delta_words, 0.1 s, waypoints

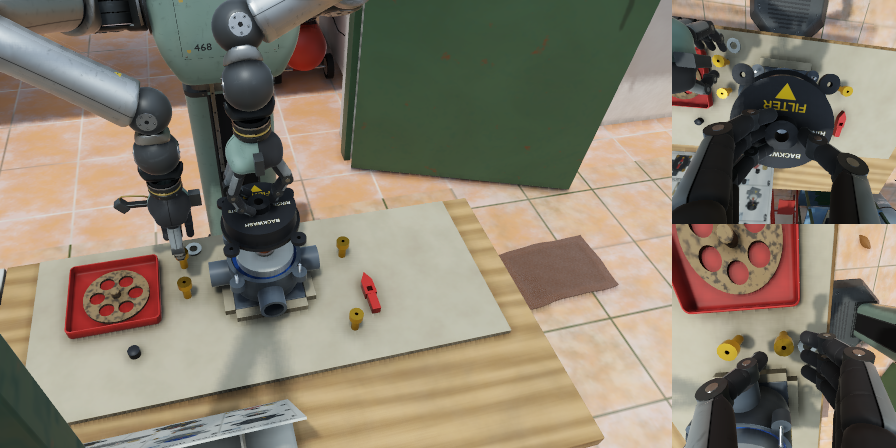R -276 841 722, 0 100 1, -25 -1 97, 37, tips 0 -28 145, 23 27 146, 0 27 147, -23 27 147. L -105 683 695, 1 100 2, 96 -2 27, 34, tips 0 24 145, 23 -17 145, 0 -28 147, -23 -18 146. Base. Camera 930, 3 73 68, 100 -4 0

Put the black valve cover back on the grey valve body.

R right 1 down 20 open 1t500500500i500500500m500500500r500500500 L right 1 down 17 away 2 tipnear 1 cw 1 close 15t500493498i500500500m500511497r500499500 B499500500
